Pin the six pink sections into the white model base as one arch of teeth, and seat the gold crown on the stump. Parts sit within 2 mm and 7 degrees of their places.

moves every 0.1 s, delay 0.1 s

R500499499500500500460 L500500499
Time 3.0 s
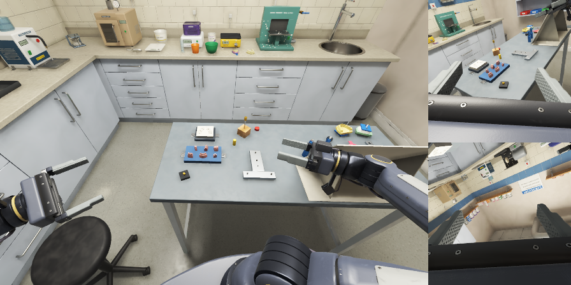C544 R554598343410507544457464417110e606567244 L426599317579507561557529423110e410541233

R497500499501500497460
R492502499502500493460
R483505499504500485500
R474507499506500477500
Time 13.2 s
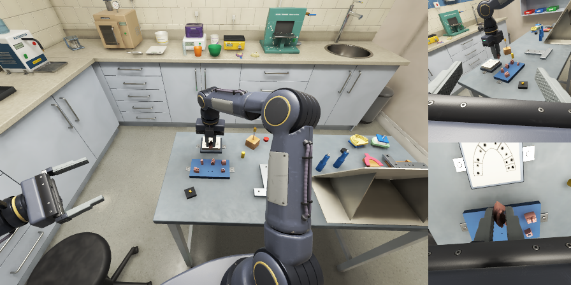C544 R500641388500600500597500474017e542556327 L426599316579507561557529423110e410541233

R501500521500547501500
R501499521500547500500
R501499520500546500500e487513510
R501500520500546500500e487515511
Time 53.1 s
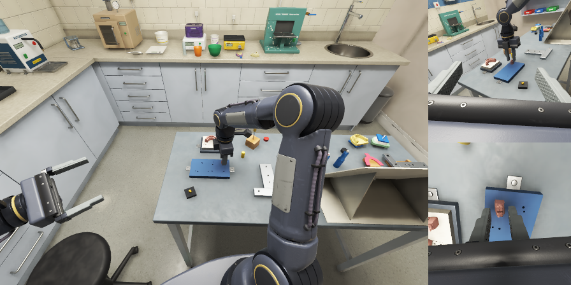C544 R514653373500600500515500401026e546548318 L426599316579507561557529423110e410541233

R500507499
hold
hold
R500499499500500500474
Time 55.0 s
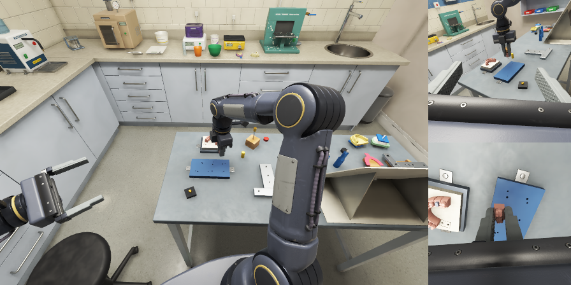C544 R509641379500600500541500409014e545549318 L426599317579507561557529423110e410541233

R476496530500455500500
R476499531500453500500
R477501530500455500500
R478502528500459500500
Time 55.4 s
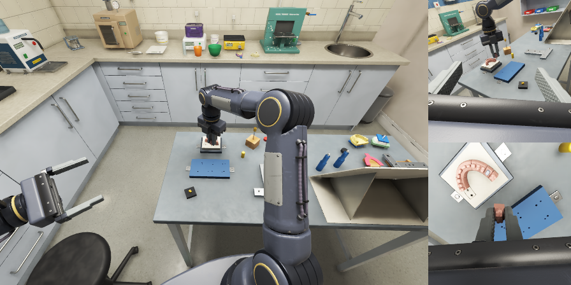C544 R499640393501600499588499453014e539559329 L426599316579507561557529423110e411541233

R483506522501470500500
R489509515501482500500
R495509507500492501500
R499508502
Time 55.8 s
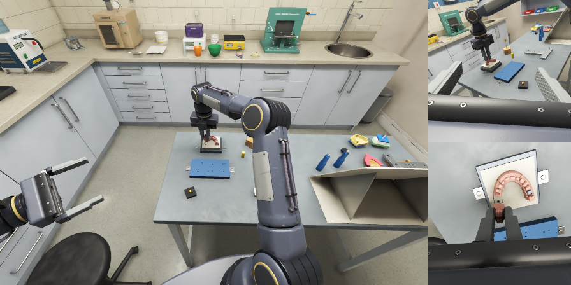C544 R494644400501600499598499483014e535567336 L426599316579507561557529423110e411541233

hold
R500501499501500500500
hold
hold
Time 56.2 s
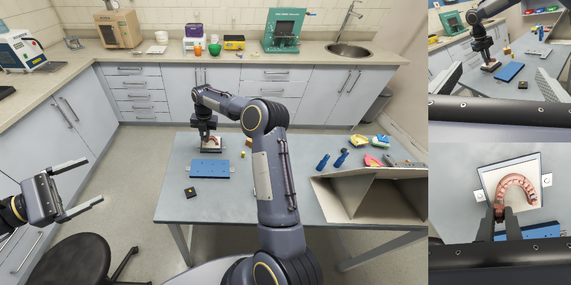C544 R493645400500600500599500483014e535567336 L426599316579507561557529423110e411541233

R501500499
R501502499
R501504499
R501505500
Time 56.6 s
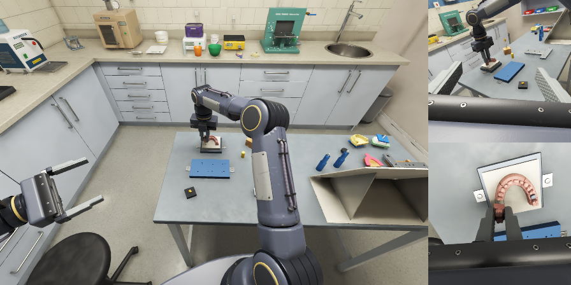C544 R493646400500600500599500483014e535567336 L426599316579507561557529423110e411541233

R501505500
R501504500
R501504500
R501504500
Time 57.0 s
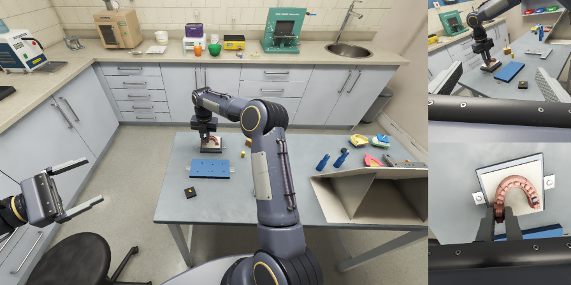C544 R494649400500600500599500483014e534568337 L426599316579507561557529423110e411541233

R501504500
R501505499
R501505499
R501505499
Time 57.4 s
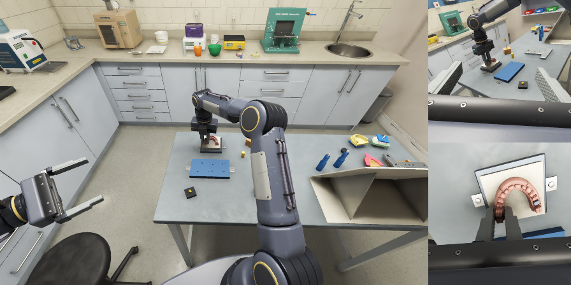C544 R494651400500600500599500483014e534569337 L426599316579507561557529423110e411541233

R501505500
hold
R500500499
R500499499
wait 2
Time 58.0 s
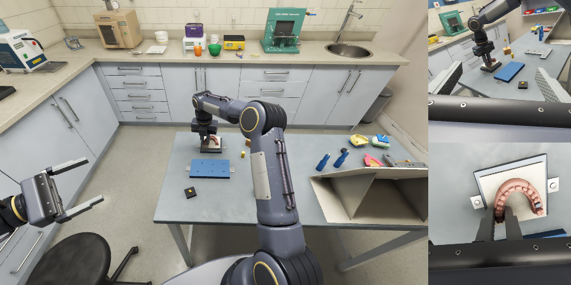C544 R494652401500600500599500483014e534569337 L426599316579507561557529423110e411541233

R501499499500500500511
hold
hold
hold
hold
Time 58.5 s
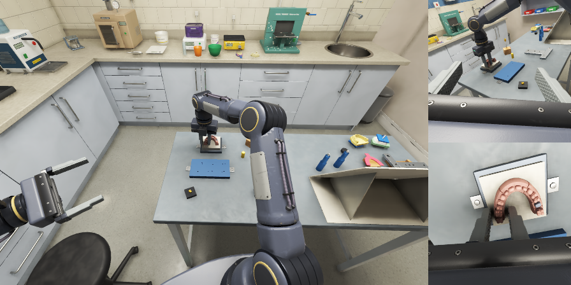C544 R494652400500600500599500483025e534569337 L426599316579507561557529423110e411541233

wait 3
R500495499
R500489499e504499500
R500482498e503496498
R501479494
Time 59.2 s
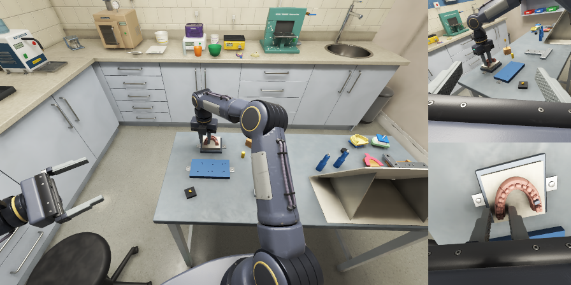C544 R494648400500600500598500483025e535568337 L426599316579507561557529423110e410541233

R497482483500503500500
R494488471500507500500
R491495458500510500500
R490498449500512500500
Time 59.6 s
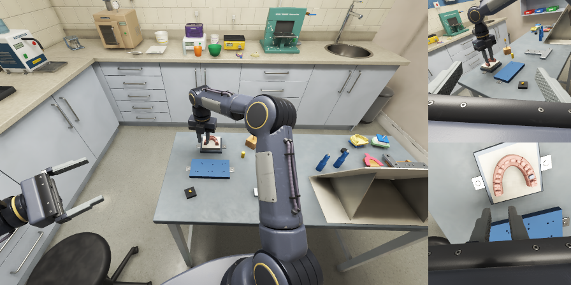C544 R491643389500600500597500474025e537560330 L426599316579507561557529423110e410541233

R488499442500514500500
R487499439500514501500
R487500438500514501500
R488500441499513500500
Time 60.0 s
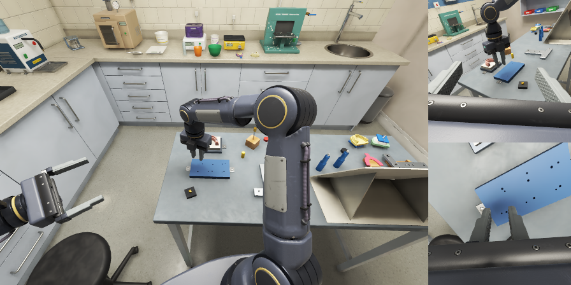C544 R486643365500600501589501455025e538548318 L426599316579507561557529423110e410541233

R489500445499514500500
R491501453499514500500
R493505463500513500500e498494490
R495509473500512500500
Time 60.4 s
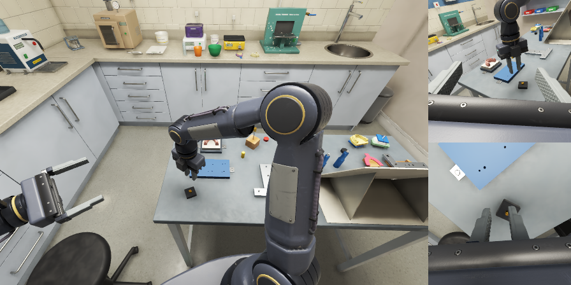C544 R481644344500600501579500438025e538543310 L426599317579507561557529423110e410541233

R498509484499509500500
R499508493499506500500
R500505498
hold
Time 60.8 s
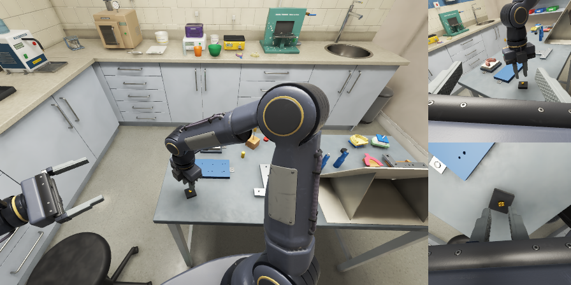C544 R480648340500600500572500431025e536543310 L426599317579507561557529423110e410541233

hold
R502503499
R503507499500498500500
R503511499
R502513499
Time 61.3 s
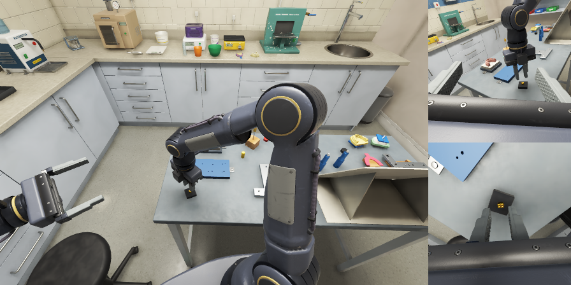C544 R481650340501600500573499432025e535544311 L426599317579507561557529423110e410541233

R502515499
R502514499
R501509500
R500505500
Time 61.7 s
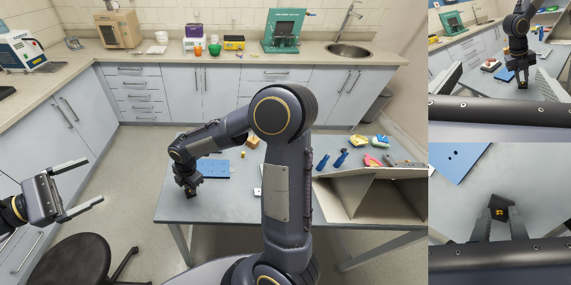C544 R481656340501600500573499432025e533545313 L426599317579507561557529423110e410541233

hold
hold
R501499499501500501475
hold
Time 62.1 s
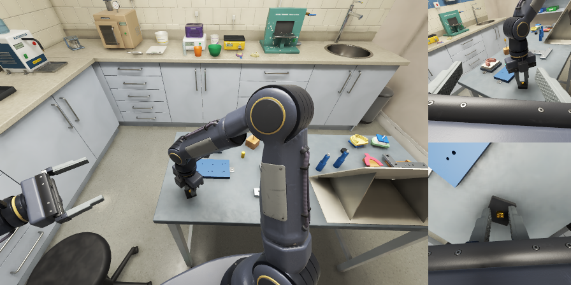C544 R481657340500600500573500432025e533546313 L426599316579507561557529423110e410541233

R501500499500500500500
hold
hold
hold
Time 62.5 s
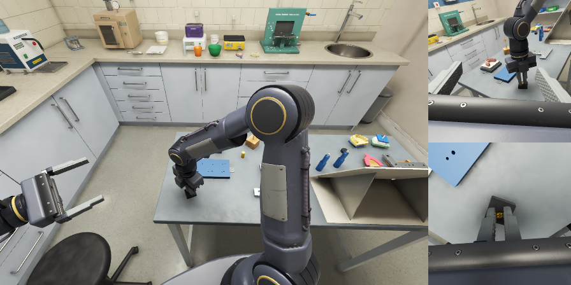C544 R481657340500600500573500432011e533546313 L426599317579507561557529423110e410541233

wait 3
R501494500
R501487500
R501475500
R501464502502498501500
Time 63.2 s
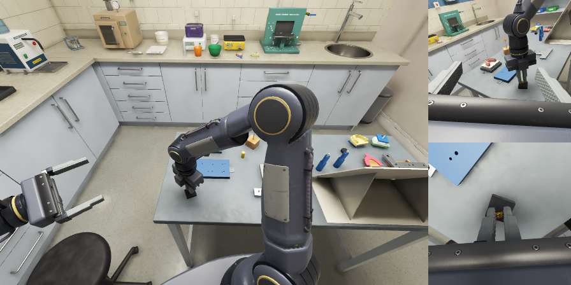C544 R481652340500600500573500432011e535544311 L426599316579507561557529423110e410541233

R504454510507494503500
R507449521512489505500
R512454536516484506500
R518463550518481505500
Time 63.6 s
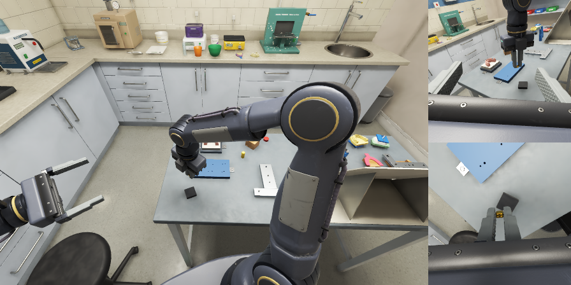C544 R484632349492598515583515446011e547539302 L426599317579507561557529423110e410541233

R522477558516480502500
R523487560512480499500
R525494561508480496500
R526499559503480494500
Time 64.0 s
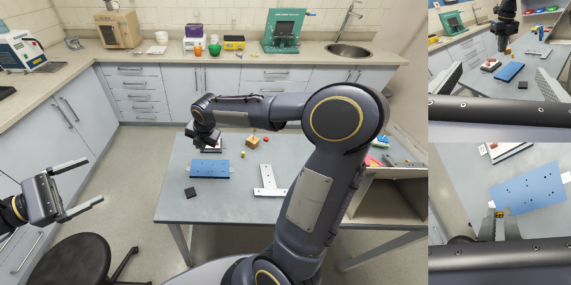C544 R493625375485595529594522476011e552541305 L426599317579507561557529423110e410541233

R526507557498479492500
R525514555494479490500
R522524543489480489500
R518531531486481489500
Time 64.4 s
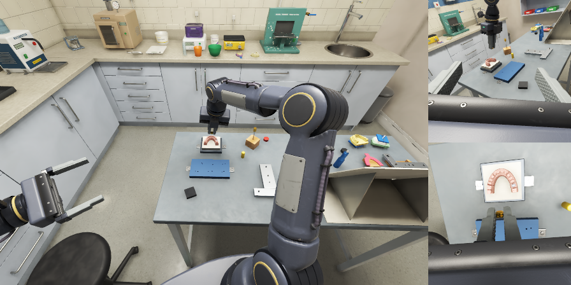C544 R504631398492598516600508504011e548553323 L426599316579507561557529423110e410541233

R511532518487486491500
R505529507491491494500e489530526
R503520501496495497500
R502513499
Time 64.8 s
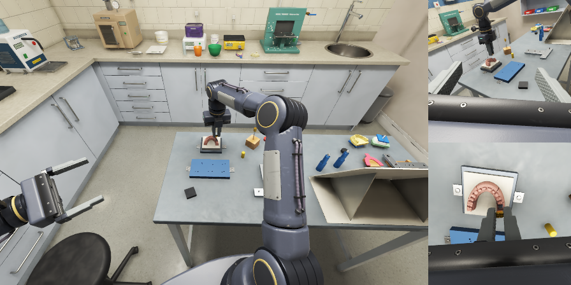C544 R507644403500600501598500519011e543565335 L426599316579507561557529423110e411541232

R500505499
hold
hold
hold
hold
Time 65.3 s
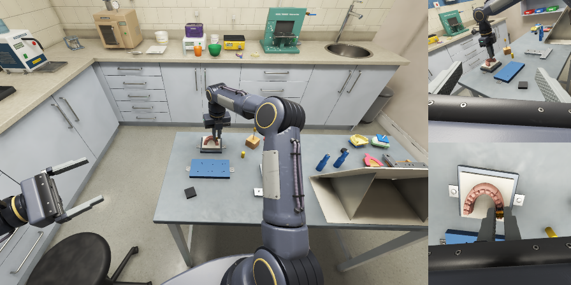C544 R507645403500600501598500519011e543566335 L426599316579507561557529423110e410541233

R500501499
R500503499
R501504499
R501504499
R501504499
